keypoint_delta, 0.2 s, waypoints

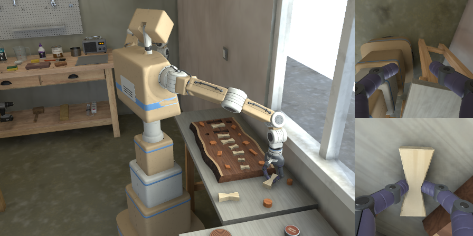R 412 970 1257, 0 100 0, -74 0 67, 12, tips 0 -13 146, 0 15 146. L -121 829 2195, 0 100 0, 89 0 47, 40, tips 0 29 146, 0 -28 146. Base. Camera 996, -2 45 89, 100 4 0

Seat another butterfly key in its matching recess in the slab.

R500490500491500508508500493t500536475i500450458 L500500500496500498504500502t500500500i500501500 B500500500
